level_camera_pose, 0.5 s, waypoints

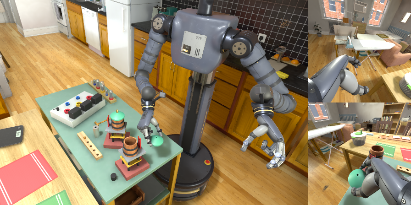R 45 679 686, 49 79 -37, -60 0 -80, 42, tips 15 8 124, 15 87 126, 6 45 63, -10 42 56, -22 41 51. L 353 491 438, -55 68 -48, -65 0 76, 69, tips 15 -5 125, 23 -89 125, 6 -89 126, -10 -40 66, -21 -39 60. Base. Camera 1547, 3 57 82, 100 -6 0
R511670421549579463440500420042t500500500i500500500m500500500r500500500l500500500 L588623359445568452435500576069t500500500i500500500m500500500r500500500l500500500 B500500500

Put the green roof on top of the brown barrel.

R500642415550579464442500418027t500512500i501488500l501499501 L588623359445568452435500576070
